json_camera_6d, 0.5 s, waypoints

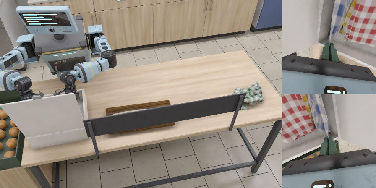R -636 135 1571, 13 92 36, 16 34 -93, 3. L -398 106 1608, 11 93 36, -16 -34 93, 3. Base. Camera 1386, -3 -70 -71
{"right": {"position": [-0.636, 0.135, 1.571], "rotation": [0.980, -0.173, 0.103, 0.157, 0.342, -0.927], "gripper": 0.003}, "left": {"position": [-0.398, 0.106, 1.608], "rotation": [-0.981, 0.161, -0.110, -0.160, -0.343, 0.926], "gripper": 0.003}, "base": [0.000, 0.000, 0.000]}

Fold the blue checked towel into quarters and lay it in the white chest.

{"right": {"position": [-0.644, 0.112, 1.602], "rotation": [0.980, -0.169, 0.103, 0.160, 0.370, -0.915], "gripper": 0.000}, "left": {"position": [-0.405, 0.082, 1.638], "rotation": [-0.981, 0.166, -0.100, -0.155, -0.368, 0.917], "gripper": 0.005}, "base": [0.000, 0.000, 0.000]}
